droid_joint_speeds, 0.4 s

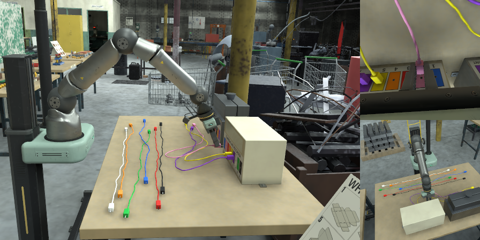R joints 18 43 14 90 -12 27 0, 695 -90 67, 39 0 -92, 0 100 0, 14. Torso joints 536. Base. Camera 408 -1395 533, 9 96 -27, 100 -9 3

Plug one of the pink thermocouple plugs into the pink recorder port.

[-0.03, 0.08, 0.00, -0.15, 0.00, 0.07, 0.00, 1.00, 0.000, 0.000, 0.000, 0.000]
